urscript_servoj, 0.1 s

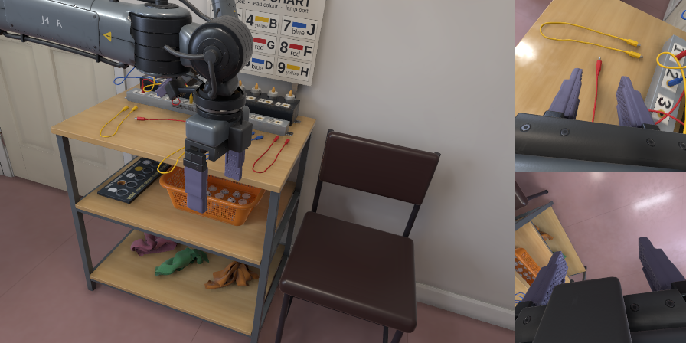R joints 19 -5 -16 71 2 -91 15, 528 -105 234, 0 0 -100, 0 -100 0, 94. L joints 15 59 -85 70 -62 12 117, -1 417 119, -67 -33 -67, -43 90 -1, 45. Torso joints 695. Base. Camera 777 -523 564, -34 78 -52, 89 45 9
servoj([0.3284, -0.0944, -0.2742, 1.2403, 0.0314, -1.5817, 0.2581]) # right
rq_move(0) # right
servoj([0.2568, 1.0264, -1.4839, 1.2240, -1.0795, 0.2039, 2.0381]) # left
rq_move(132) # left
set_torso([0.695])
set_base([0.000, 0.000, 0.0000])

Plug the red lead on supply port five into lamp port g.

servoj([0.3297, -0.0945, -0.2743, 1.2391, 0.0314, -1.5810, 0.2581]) # right
set_base([-0.001, 0.000, -0.0003])
